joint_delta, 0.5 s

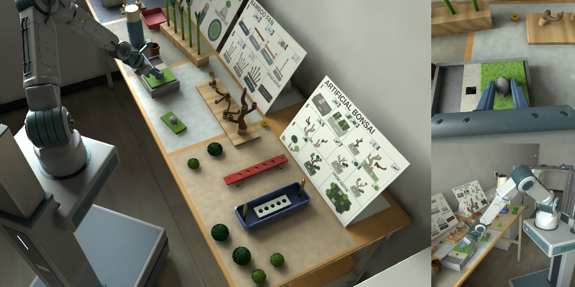R joints -34 52 -39 114 30 -3 23, 620 -62 70, 47 -41 -78, -63 -77 3, 28. Torso joints 515. Base. Camera -539 -732 1214, 60 21 -77, 34 -94 1

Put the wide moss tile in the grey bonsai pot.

R514498522512501459507490 B500500500
